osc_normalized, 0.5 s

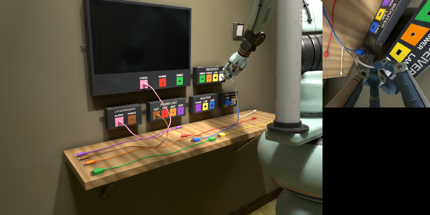R 513 -255 1041, 58 0 -81, 81 0 58, 14, tips 0 28 101, 8 -2 141, -9 -2 141. Base. Camera -368 763 1171, 81 -54 -22, -56 -83 -1

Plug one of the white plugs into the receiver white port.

[0.009, -0.009, 0.006, 0.000, 0.000, 0.000, 0.75, 0.000, 0.000, 0.000, 0.000, 0.000, 0.000, 0.000, 0.000, 0.000, 0.000, 0.000, 0.000]
